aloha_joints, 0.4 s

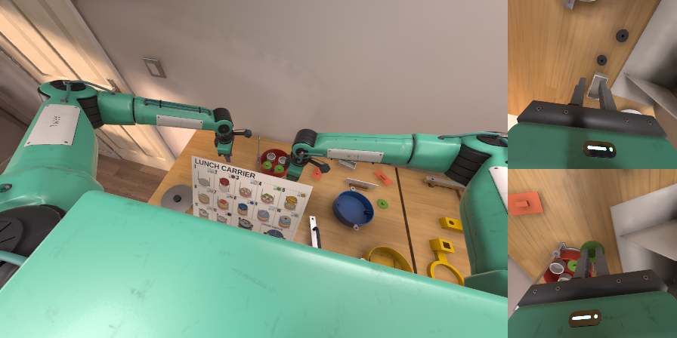R joints 80 24 -107 103 -104 72 3, 509 -52 124, 0 -1 -100, -98 18 0, 12. L joints 82 47 -108 104 78 -68 -22, 544 240 121, 0 0 -100, -99 -13 0, 25. Torso joints 841. Base. Camera 124 18 738, 52 13 -84, 25 -97 0
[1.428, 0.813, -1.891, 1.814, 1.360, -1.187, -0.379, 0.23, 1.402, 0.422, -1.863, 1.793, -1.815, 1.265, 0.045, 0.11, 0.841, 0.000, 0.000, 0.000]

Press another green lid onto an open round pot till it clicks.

[1.428, 0.814, -1.891, 1.814, 1.360, -1.186, -0.379, 0.23, 1.389, 0.220, -1.804, 1.496, -1.736, 1.291, -0.044, 0.00, 0.841, 0.000, 0.000, 0.000]
